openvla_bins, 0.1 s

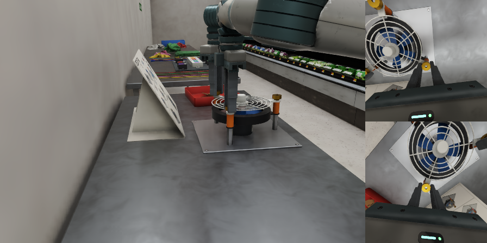R 123 -110 1078, 4 95 32, -69 25 -68, 27. L 141 -44 878, 4 95 32, 12 31 -94, 27. Camera 1189, -3 -95 -32

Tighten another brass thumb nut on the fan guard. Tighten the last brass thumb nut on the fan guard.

128 128 128 130 169 142 0 128 128 128 130 169 142 0
